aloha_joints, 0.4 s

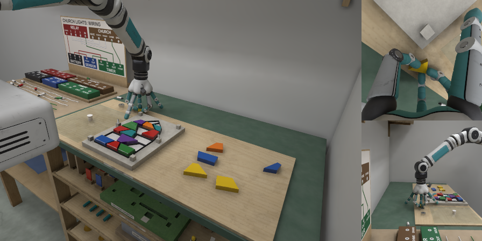R joints -20 72 56 2 55 -66, 698 244 20, -5 0 -100, 8 100 0, 20, tips 0 -17 133, 108 -35 134, 11 15 133, -11 15 133, -102 -33 138. Torso joints 812. Base. Camera 20 -423 438, 75 49 -44, 57 -82 5
[-0.355, 1.261, 0.969, 0.027, 0.953, -1.151, 0.13, 0.000, -0.017, 0.133, 0.108, -0.035, 0.134, 0.011, 0.015, 0.133, -0.011, 0.015, 0.133, -0.102, -0.033, 0.138, 0.812, 0.000, 0.000, 0.000]

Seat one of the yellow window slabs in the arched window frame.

[-0.349, 1.209, 1.024, 0.029, 0.947, -1.128, 0.03, 0.000, -0.015, 0.132, 0.108, -0.035, 0.134, 0.009, 0.013, 0.131, -0.009, 0.012, 0.132, -0.106, -0.034, 0.135, 0.812, 0.000, 0.000, 0.000]
